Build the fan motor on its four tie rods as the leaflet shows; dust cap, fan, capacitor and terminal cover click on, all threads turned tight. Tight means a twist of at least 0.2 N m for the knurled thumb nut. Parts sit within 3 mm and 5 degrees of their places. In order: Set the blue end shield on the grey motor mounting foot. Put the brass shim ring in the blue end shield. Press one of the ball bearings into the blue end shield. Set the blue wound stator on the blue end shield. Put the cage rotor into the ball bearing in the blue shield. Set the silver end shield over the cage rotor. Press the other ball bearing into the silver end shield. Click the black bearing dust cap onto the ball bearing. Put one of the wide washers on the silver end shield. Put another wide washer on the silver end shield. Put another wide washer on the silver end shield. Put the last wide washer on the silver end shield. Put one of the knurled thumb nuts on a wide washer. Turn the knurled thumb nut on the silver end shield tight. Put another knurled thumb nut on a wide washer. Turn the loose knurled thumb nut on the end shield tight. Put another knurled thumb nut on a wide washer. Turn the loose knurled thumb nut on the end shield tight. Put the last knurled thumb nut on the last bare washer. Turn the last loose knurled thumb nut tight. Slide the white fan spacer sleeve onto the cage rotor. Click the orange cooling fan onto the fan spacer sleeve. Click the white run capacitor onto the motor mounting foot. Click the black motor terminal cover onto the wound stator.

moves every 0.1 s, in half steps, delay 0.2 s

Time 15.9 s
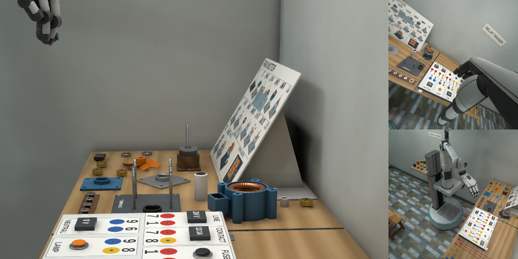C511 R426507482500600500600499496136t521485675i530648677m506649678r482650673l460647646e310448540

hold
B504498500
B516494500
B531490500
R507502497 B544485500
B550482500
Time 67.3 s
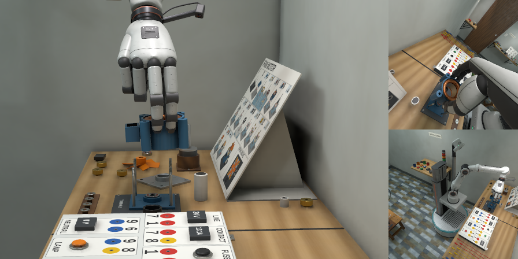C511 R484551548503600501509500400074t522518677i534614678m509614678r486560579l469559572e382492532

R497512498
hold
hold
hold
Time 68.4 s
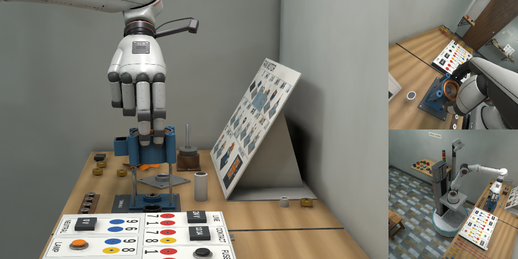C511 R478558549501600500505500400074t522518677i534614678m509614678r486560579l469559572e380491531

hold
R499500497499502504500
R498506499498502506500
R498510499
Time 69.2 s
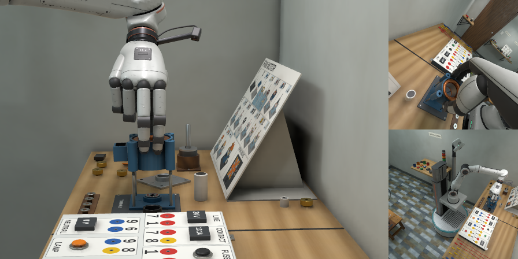C511 R478562549498600499505500400074t522518677i534614678m509614678r486560579l469559572e382492532

R498508499
R498526499
R497538498
R498536496
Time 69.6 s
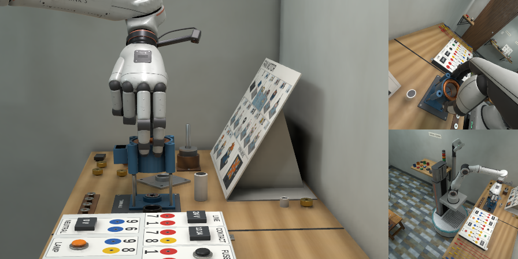C511 R478564549498600500505500400074t522518677i534614678m509614678r486560579l469559572e382492532

R498536496
R497536498
R497532498
R497526498
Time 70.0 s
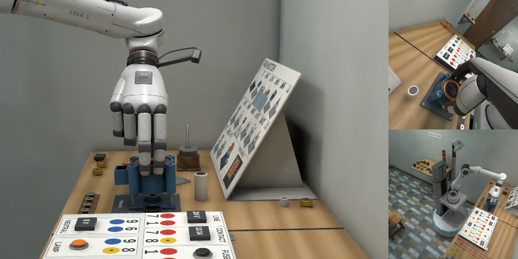C511 R478573549498600499505500400074t522518677i534614678m509614678r486560579l469559572e383492533

R497512498
hold
hold
R498500499t501530495i498484498m500486497
Rt500510499i499495499m500495499
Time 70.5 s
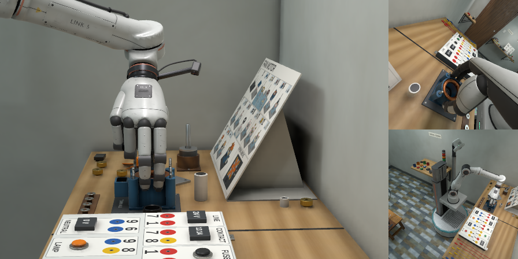C511 R478580549498600500505500400074t522518677i534614678m509614678r486560579l469559572e384493533

Rt500499500i500501500m500501500
Rt500499500i500501500m500501500
R497498498t500499500i500502500m500502500
R497494498t500499500i500502500m500502500
R497480498t500494500i500505500m500505500r500499502l500499502
R498464499r500496504
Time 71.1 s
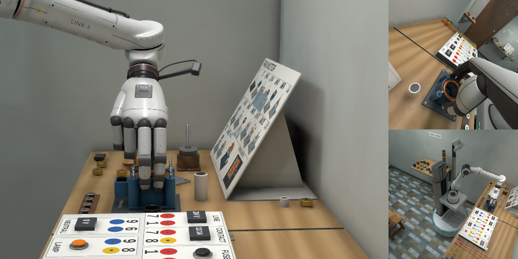C511 R478580549498600499505500400080t522515677i534616678m509616678r486560579l469559572e384493534

R498458499t500498500i499502500m500502500r500498508l501497507
R499464497r500499506l501498505
R499478497t500502500r500500504
Rr500500503l500500502
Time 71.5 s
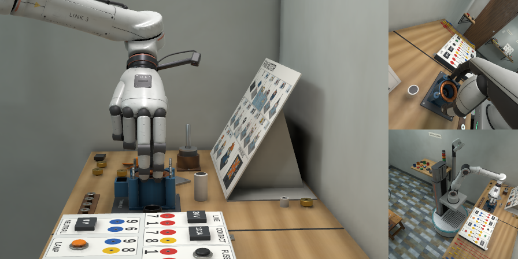C511 R478575549498600500505500400089t522510677i534621678m509621678r486557583l469558574e383492533

Rr500500503l500500502
Rr500500503l501500502
Rt499501500r500500502l501500502
Rt499498500i499504501m499493498
